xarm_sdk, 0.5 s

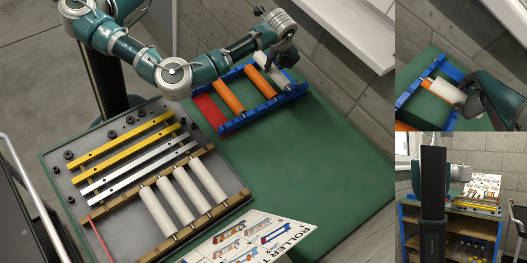R 565 148 151, -11 -22 -97, 39 89 -25, 31, tips 15 23 124, 24 69 125, 7 69 125, -10 43 56, -22 42 51. Base. Camera 746 -657 1013, -25 45 -86, 83 55 5
arm.set_servo_cartesian([564.5, 148.1, 150.7, -165.7, -0.5, 155.9])
arm.set_gripper_position(275)
arm.move_thumb(15.0, 23.3, 124.3)
arm.move_index(24.0, 69.2, 125.5)
arm.move_middle(7.1, 69.5, 125.3)
arm.move_ring(-10.0, 43.1, 55.8)
arm.move_little(-21.8, 41.6, 51.0)
base.move(0.0, 0.0, 0.0)

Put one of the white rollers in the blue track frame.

arm.set_servo_cartesian([558.1, 206.9, 87.6, -164.5, -0.6, 155.9])
arm.set_gripper_position(140)
arm.move_thumb(18.0, 53.3, 114.2)
arm.move_index(22.1, 54.5, 121.6)
arm.move_middle(6.1, 54.7, 119.5)
arm.move_ring(-10.1, 43.4, 55.6)
arm.move_little(-21.4, 41.2, 51.6)
base.move(-0.1, -0.2, 0.0)
